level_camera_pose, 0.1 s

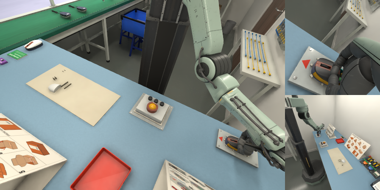R 511 569 207, 4 100 -2, 58 -1 82, 0, tips 22 48 127, 26 63 130, 8 53 80, -14 50 71. Base. Camera 621, 9 76 64, 99 -11 0
R628642302504600498558499582000t500500500i500500500m500500500r500500500 B500500500

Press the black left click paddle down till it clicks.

Rt500501500i500499500r500500502
